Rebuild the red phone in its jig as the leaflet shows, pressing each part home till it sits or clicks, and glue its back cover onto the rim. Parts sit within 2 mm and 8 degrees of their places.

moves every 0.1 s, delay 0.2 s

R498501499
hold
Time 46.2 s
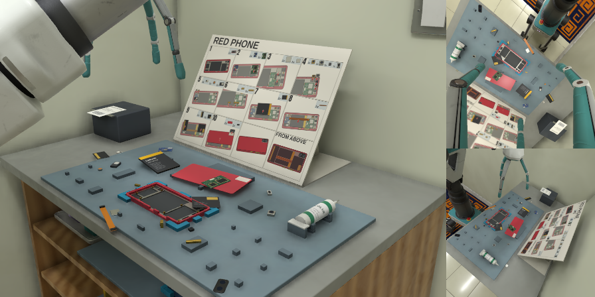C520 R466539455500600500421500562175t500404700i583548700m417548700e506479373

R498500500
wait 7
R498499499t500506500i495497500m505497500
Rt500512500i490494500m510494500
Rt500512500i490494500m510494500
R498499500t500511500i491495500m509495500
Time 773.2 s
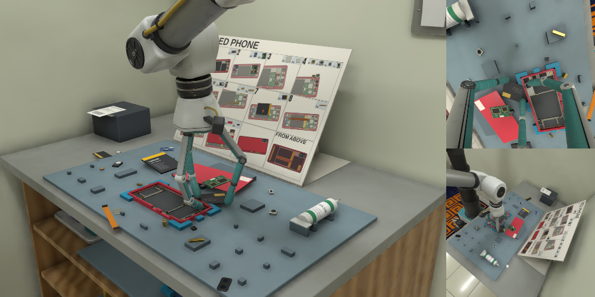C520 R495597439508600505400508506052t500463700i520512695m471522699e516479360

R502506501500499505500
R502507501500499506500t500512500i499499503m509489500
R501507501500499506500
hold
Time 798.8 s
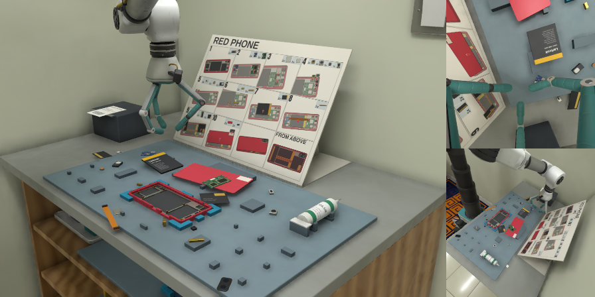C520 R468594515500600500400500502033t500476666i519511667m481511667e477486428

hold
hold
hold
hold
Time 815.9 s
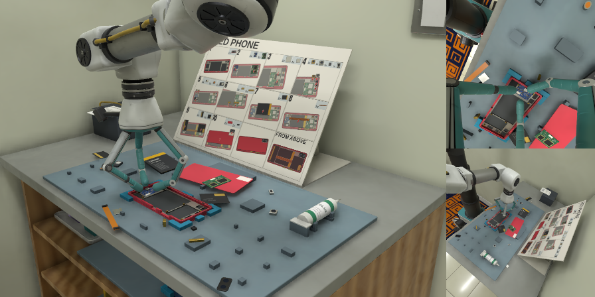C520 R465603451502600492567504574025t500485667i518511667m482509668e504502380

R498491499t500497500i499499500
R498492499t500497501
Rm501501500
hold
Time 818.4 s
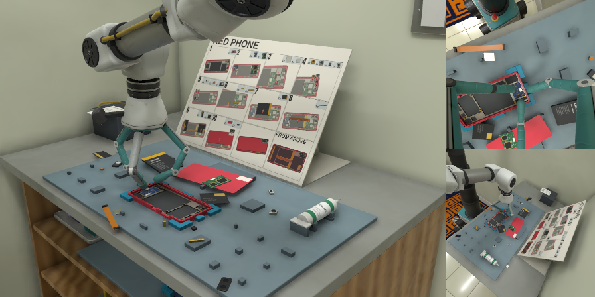C520 R465601455495600506508494600026t500480667i517510667m483510668e508496375

R498503504511465500500
R499503503510469499500
R499502503509474499500
R498501502507481499500
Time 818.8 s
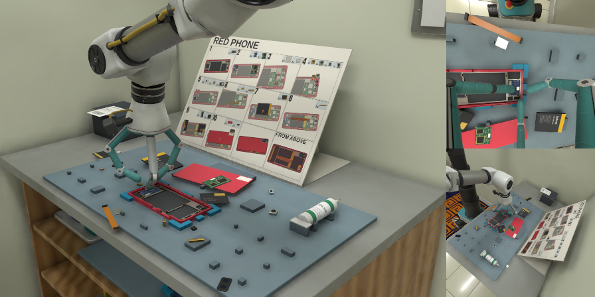C520 R464602457490598515468483593026t500480667i517510667m483510668e510493372

R498502501505487499500
R498503500
R499505500
R499506499500499500500
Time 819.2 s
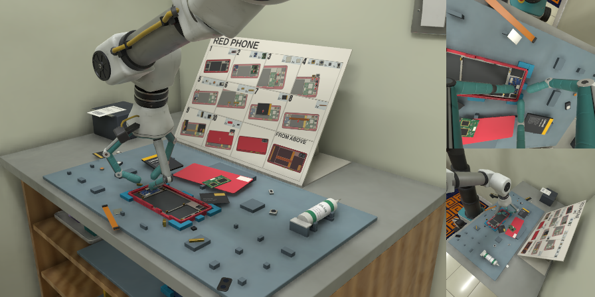C520 R464602458487597520448476582026t500480667i517510667m483510668e511492369

R498506500e500499506
hold
R498503500
hold
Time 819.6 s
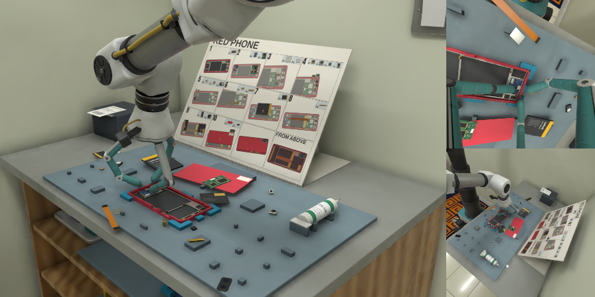C520 R464604458487597520447476581026t500481667i517510667m483510667e511493369

Rm499500500
Rt500499501
hold
Rm499499501
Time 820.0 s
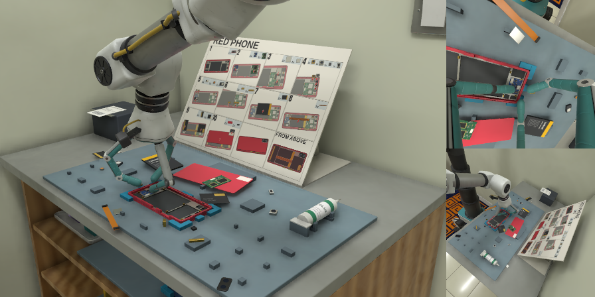C520 R464604458487597520447476581026t500481667i517510667m483510667e511492370

hold
Rt500499502
hold
R498498499t500498502
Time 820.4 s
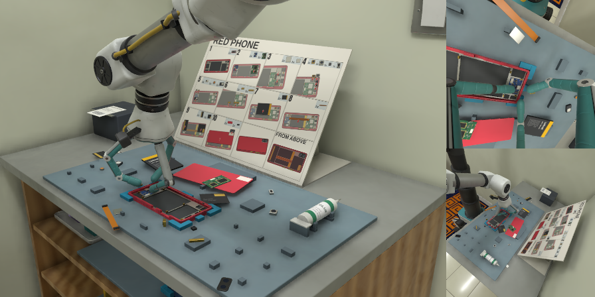C520 R464604458487597520447476581026t500481667i517510667m483510667e511492370

R498491499
R503484500499502500500t500492501i505502500m495503501
R512480501498505499500t500490499i508504500m493505500
R527482503495511498500t500494499
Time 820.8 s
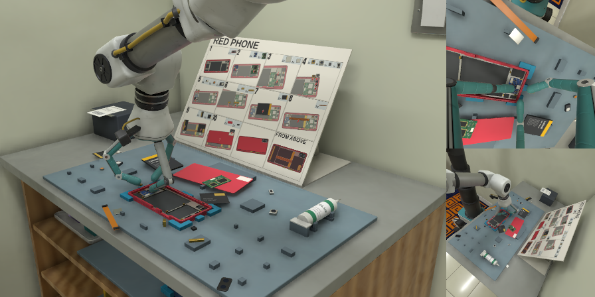C520 R464602458487597520447476581028t500479669i517510667m482509668e511492370

R543489505492517496500
R556495508490521495500
R561499508490523494500e500489518
R558500507491522494500
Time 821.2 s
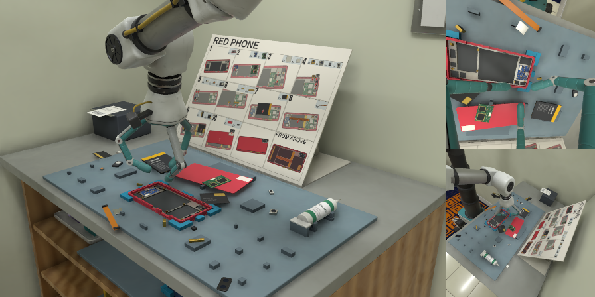C520 R475597459492598516458482589044t500471668i525514667m476514668e513488370

R550499507492520494500
R539499505494516495500
R527499504496511496500
R516500501498506497500
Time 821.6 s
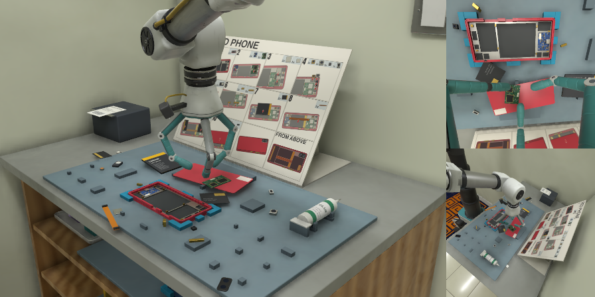C520 R494597461501600507480494598044t500471668i525514667m475514668e513484374

R507501500499503498500
hold
hold
hold
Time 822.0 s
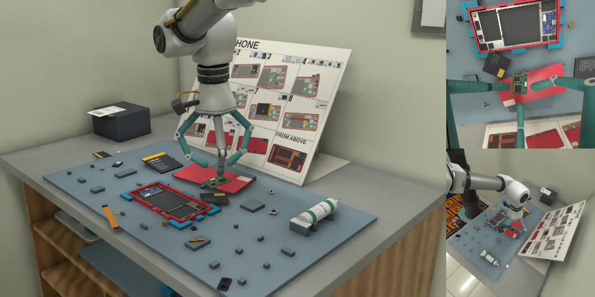C520 R500597462504600504488497599044t500471668i525514667m475514668e512484376

hold
R498500499
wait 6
R498506499499500500500
R498512499498500500500
R498516499
R498516499498500500500
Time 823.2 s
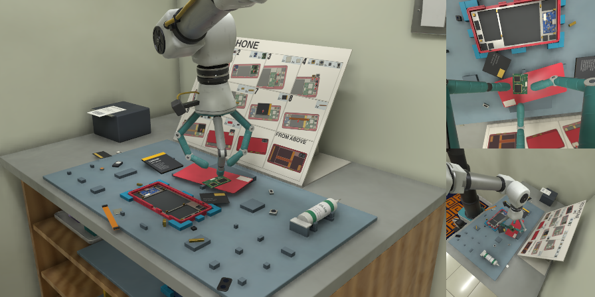C520 R500597462504600503488497599044t500471668i525514667m475514668e512484377

R498513499
R499511499
hold
hold
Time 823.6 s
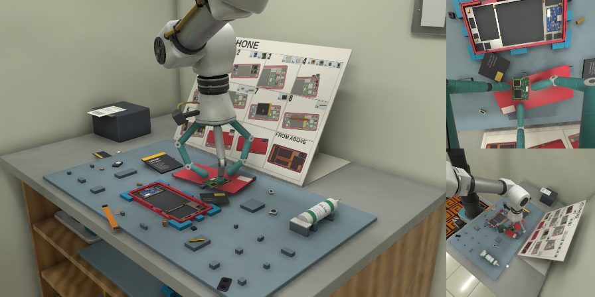C520 R500602461504600501488499599044t500471668i525514667m475514668e511487379

hold
Rt500505500i496498500m504497500
hold
Rt500505500i496498500m504498500
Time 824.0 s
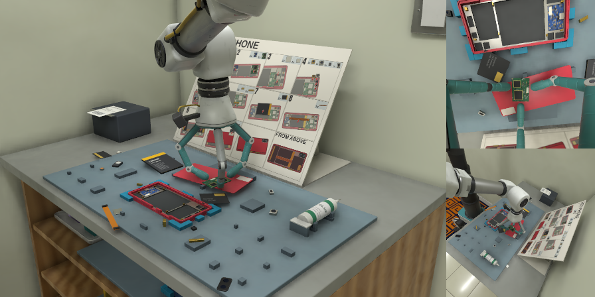C520 R500603461504600501488499599044t500472668i524514667m476514667e511487379

Rt500505500i496498500m504498500
Rt500505500i500500501m504498500
R498502500t500502499i498498499m502499499
Rt500503497i495496497m504497497
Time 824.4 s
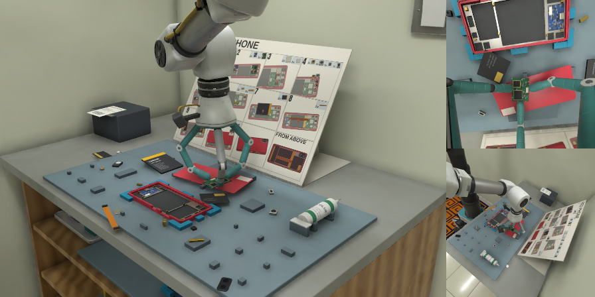C520 R500603461504600501488499599034t500478668i521513668m480511668e511487379

hold
hold
Rt500503499m504498499
hold
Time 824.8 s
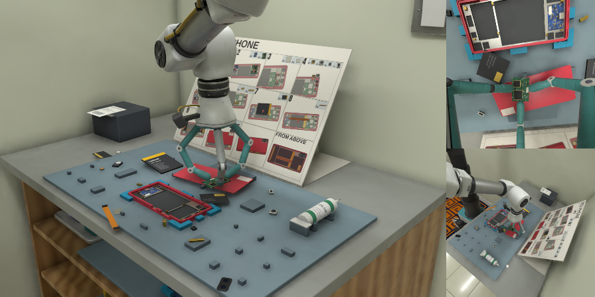C520 R500603462504600501488499599033t500478666i520512667m481511667e510488379

hold
R498499499
R498498499
R498495499
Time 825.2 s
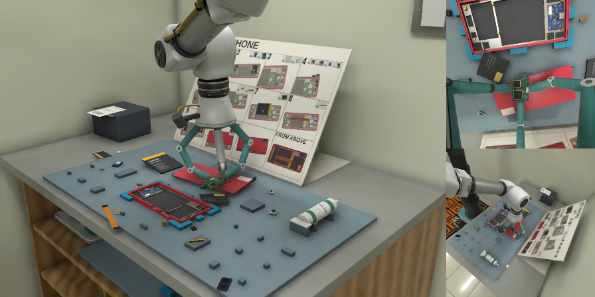C520 R500603462504600501488499599033t500478667i520512667m481511667e510488379

R499493500t500502500i497498499m502499499
R499491500
R499490499t500502499
R498491499
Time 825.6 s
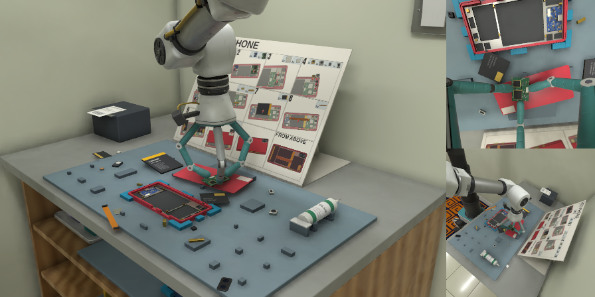C520 R500602462504600501488499599033t500477667i520512667m481511667e511487379

R498493499e501495504
R498496500
hold
hold
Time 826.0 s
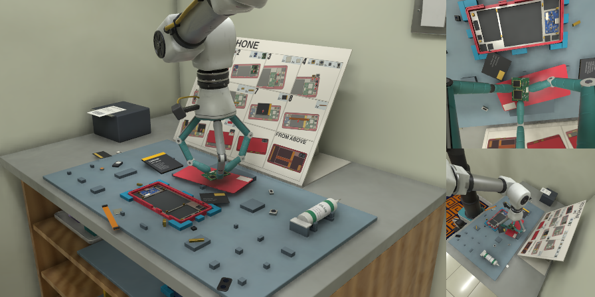C520 R500599461504600501488499599033t500477667i520512667m481511667e512485378

hold
R495500493500499500500
R490501484500498501500
R483502468499495501500
R476503455499493502500
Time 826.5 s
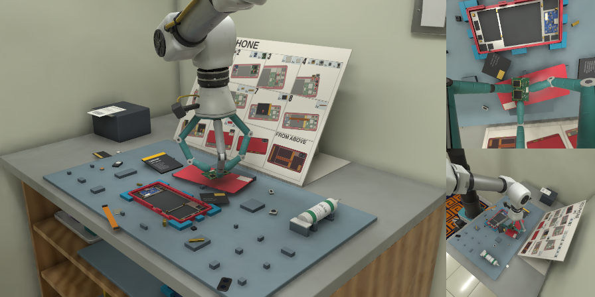C520 R500599461504600501488499599033t500477667i520512667m481511667e512484378

R472503447499492502500
R470503445499492502500e506497462
R473504450499493502500e504497468
R477504459499494502500
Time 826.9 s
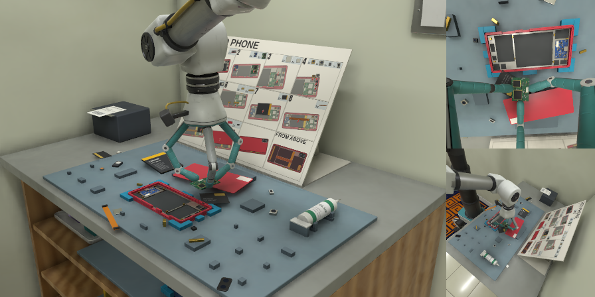C520 R494599449502600501481500598033t500477667i520512667m481511667e514485369

R484506472499496501500
R490508484
hold
R497505497
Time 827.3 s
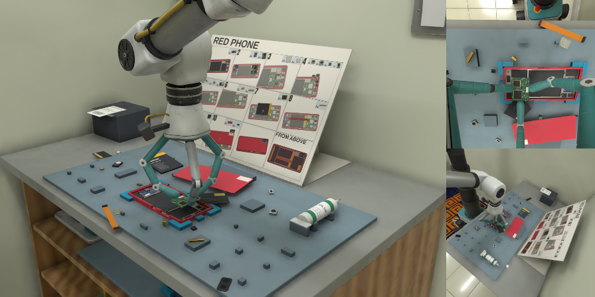C520 R486600434500600500474500597033t500477667i520512667m481511667e515484358

hold
hold
hold
R499500500
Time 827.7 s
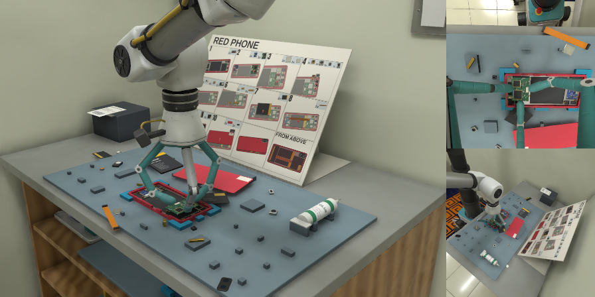C520 R485602432500600500473500596033t500477667i520512667m481511667e515485357

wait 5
R498503500
R498506500500499500500
R498507499
R498507499
hold
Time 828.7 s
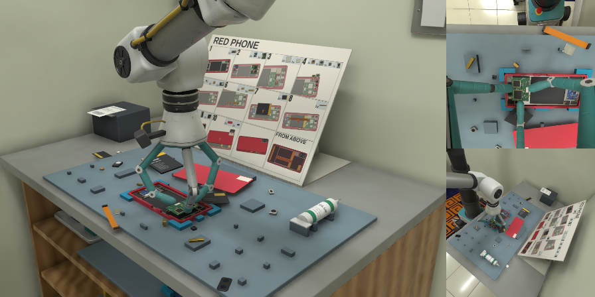C520 R485603433500600500473500596033t500477667i520512667m481511667e515485358

Rt500501500i498498500
Ri499499500m501500500
Rt500499500i501500500m499500500
Rt500499500i501501500m498501500
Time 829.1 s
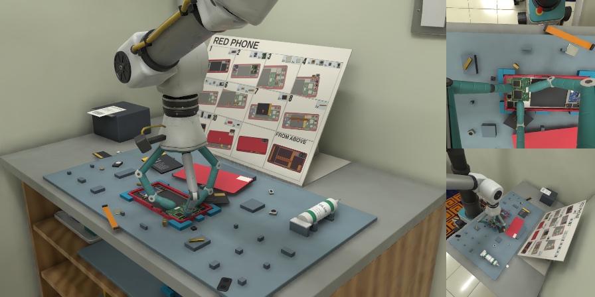C520 R485604432500600500472500596033t500477667i520512667m481511667e514486358

Rt500498500i502501500
Rt500498500i502501500m498501500
Rt500498500m498502500
hold
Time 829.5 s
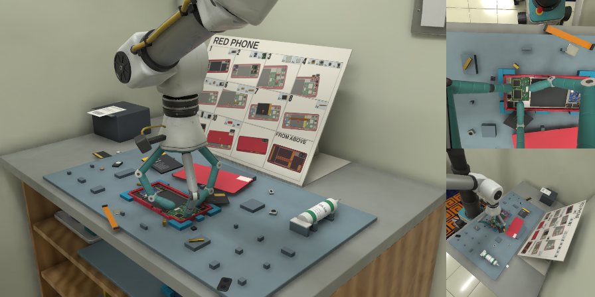C520 R485604432500600500472500596036t500476667i521513667m479512667e514486358

Rt500499500m499501500
Rt500499500
hold
hold
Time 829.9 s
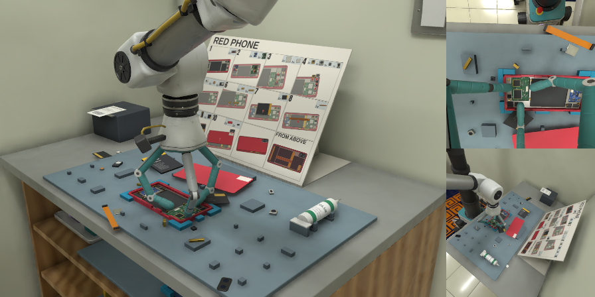C520 R485604432500600500472500596039t500475667i523513667m477513667e514486358

R499499500t500499501
R499497500
R499494500
R498491499
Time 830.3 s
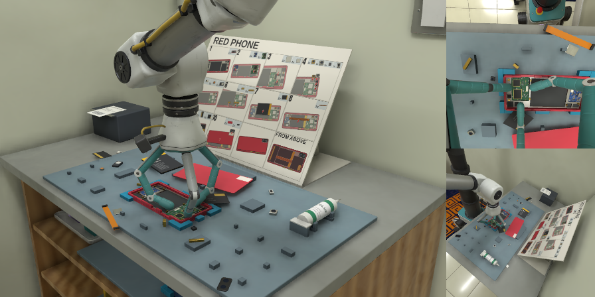C520 R485604432500600500472500596040t500474667i523513667m477513667e514486358

R498492499
hold
hold
hold
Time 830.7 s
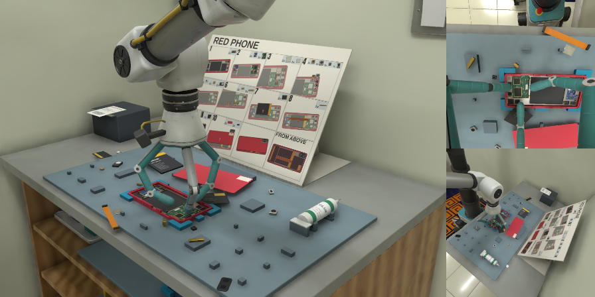C520 R485602433500600500472500596040t500473668i523513667m477513667e515485357

hold
R498501501502500500500
R497501503505500501500
R495502505510500503500
R494502507514500504500
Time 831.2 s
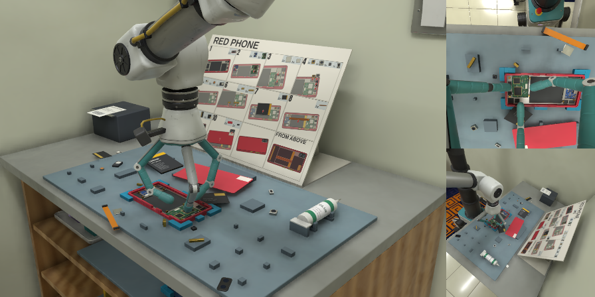C520 R485601433500600501472499596040t500473668i523513667m477513667e515485357

R493502507515500504500
R494501507514500504500
R495501506511500503500
R496501504507500502500
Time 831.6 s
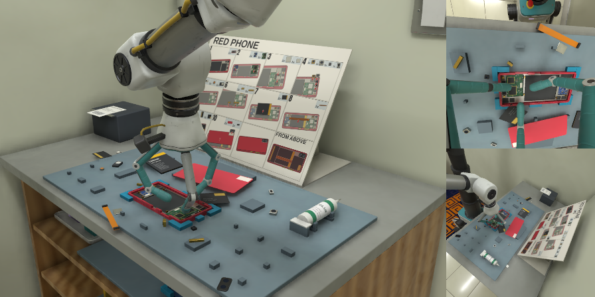C520 R484602436496599515473484595040t500473668i523513667m477513667e515486350

R497503502504500501500
R498504501
R499505500
R498505500
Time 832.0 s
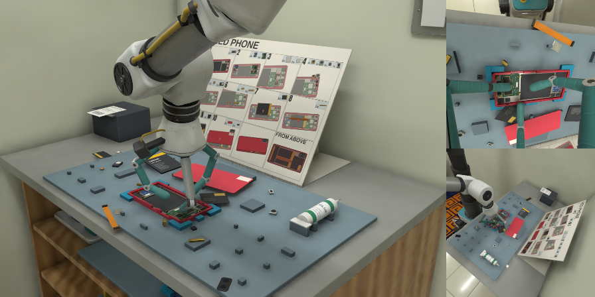C520 R483602438493597523473476593040t500473668i523513667m477513667e514487346

hold
R497503501
R496502502
R496502503
